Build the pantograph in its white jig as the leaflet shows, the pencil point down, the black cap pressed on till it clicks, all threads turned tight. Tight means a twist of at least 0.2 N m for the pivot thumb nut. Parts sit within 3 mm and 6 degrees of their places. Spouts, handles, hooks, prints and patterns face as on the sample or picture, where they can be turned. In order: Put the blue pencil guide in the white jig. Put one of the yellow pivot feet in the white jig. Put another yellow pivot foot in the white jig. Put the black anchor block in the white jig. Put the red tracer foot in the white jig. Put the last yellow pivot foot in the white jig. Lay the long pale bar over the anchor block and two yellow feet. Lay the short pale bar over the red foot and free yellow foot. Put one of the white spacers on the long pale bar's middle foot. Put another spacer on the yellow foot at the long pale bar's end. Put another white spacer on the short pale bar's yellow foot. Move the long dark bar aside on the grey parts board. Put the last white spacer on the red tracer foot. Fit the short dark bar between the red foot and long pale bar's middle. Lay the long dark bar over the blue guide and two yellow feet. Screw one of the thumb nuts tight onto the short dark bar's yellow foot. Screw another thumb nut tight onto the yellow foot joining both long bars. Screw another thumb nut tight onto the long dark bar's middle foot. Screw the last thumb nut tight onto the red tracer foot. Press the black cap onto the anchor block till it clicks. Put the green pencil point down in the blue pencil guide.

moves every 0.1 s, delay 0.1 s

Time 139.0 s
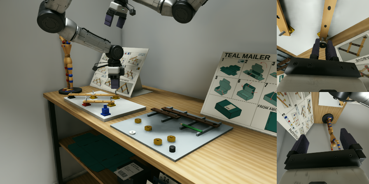C515 R465491547465593513452494413094e552474511 L468570521500600500506500600021e412484475

L500508500
L500509500
L500510500
L500510500
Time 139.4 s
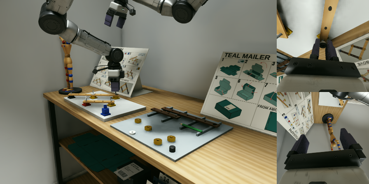C515 R465491547465593513452494413094e552474511 L468574521501600500506500600021e414486475

L500509500
L500507500
hold
L500501500
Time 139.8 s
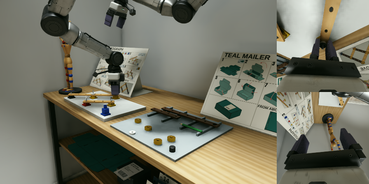C515 R465491547465593513452494413094e552474511 L468577521501600500506500600021e416488475

hold
hold
L500500500500500500510
hold
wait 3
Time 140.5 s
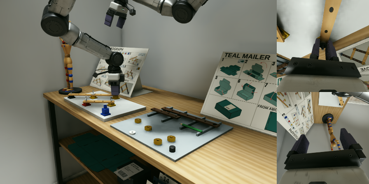C515 R465491547465593513452494413094e552474511 L468578521501600500506500600023e416488475

hold
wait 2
L500497500
L500493499
L500486499
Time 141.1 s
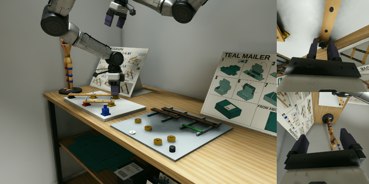C515 R465491547465593513452494413094e552474511 L468577521501600500506500600031e416488475

L500481497
L502479490
L505480481
L508485468
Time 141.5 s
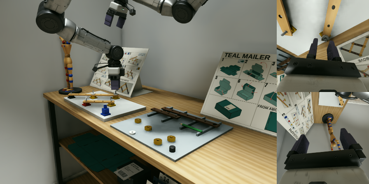C515 R465491547465593513452494413094e552474511 L469569518501600500506500600031e412485474

L510491456
L512499445e491503480
L514503438e494506478
L515505436
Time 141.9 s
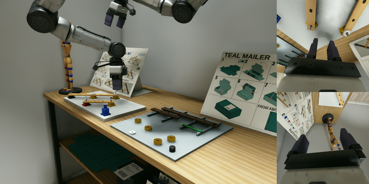C515 R465491547465593513452494413094e552474511 L474566498500600500506500600031e407484467

L515505436
L515505436
L515505436
L515505435
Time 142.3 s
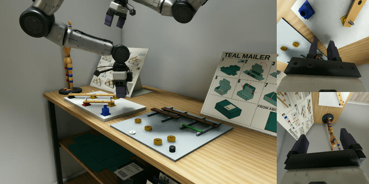C515 R465491547465593513452494413094e552474511 L481568470500600500506500600031e407489455

L515505435
L515505436
L515505437e512514471
L514506442
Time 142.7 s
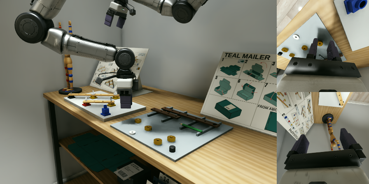C515 R465491547465593513452494413094e552474511 L489570443500600500505500600031e411496442

L511508449
L508509461
L506509472
L504507486
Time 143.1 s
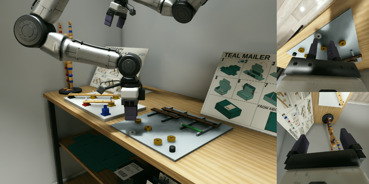C515 R465491547465593513452494413094e552474511 L494573423500600500506500600031e416500431

L501505494
L500503499
hold
hold
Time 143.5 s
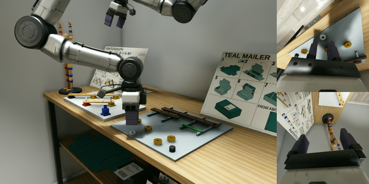C515 R465491547465593513452494413094e552474511 L495575420500600500506500600031e418502428

hold
hold
L500504500
L500508500500500501500
L500513500
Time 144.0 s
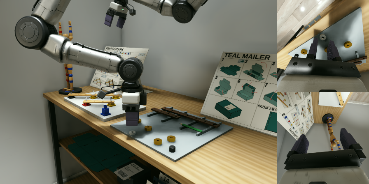C515 R465491547465593513452494413094e552474511 L495576420500600500506500600031e418502428

L499517500
L499518500
L499515500
L500510500
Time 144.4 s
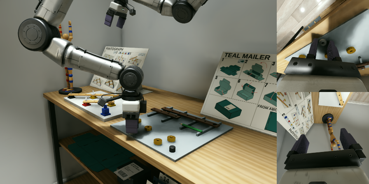C515 R465491547465593513452494413094e552474511 L495583420500600500506500600031e421503428

L500505500
hold
hold
L500500500500500500470
hold
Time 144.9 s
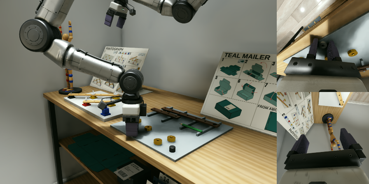C515 R465491547465593513452494413094e552474511 L495585420500600500506500600031e421504428

hold
hold
hold
hold
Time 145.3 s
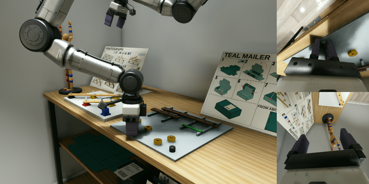C515 R465491547465593513452494413094e552474511 L495585420500600500506500600021e422504428

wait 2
L500497500
L500493500e498499504
L500487500
L500482501
L499477503
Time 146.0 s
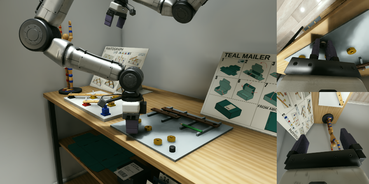C515 R465491547465593513452494413094e552474511 L495582420500600500506500600021e420503429

L497474508
L493475518
L490479528
L486486539
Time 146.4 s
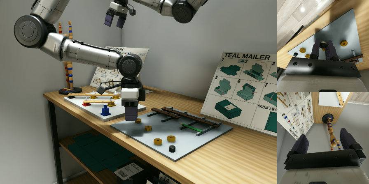C515 R465491547465593513452494413094e552474511 L493572424500600500506500600021e416500431

L482492548
L480495555e483482530
L479496558e485481531
L479497560e486481529
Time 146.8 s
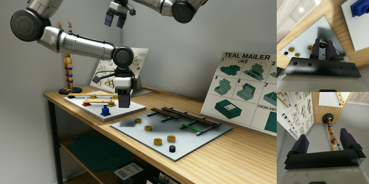C515 R465491547465593513452494413094e552474511 L485567443500600500506500600021e409494441

L479498558e488481526
L479497558e490482525
L479498558
L481500552
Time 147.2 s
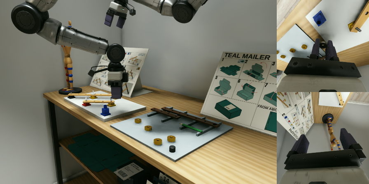C515 R465491547465593513452494413094e552474511 L475566468500600500506500600021e403486452

L484502544
L488504533
L492505523
L496505513
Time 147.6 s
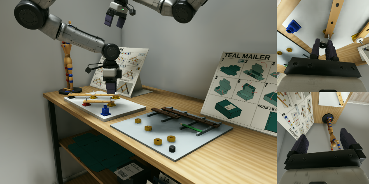C515 R465491547465593513452494413094e552474511 L467567487500600500506500600021e402481459

L498505505
hold
hold
hold
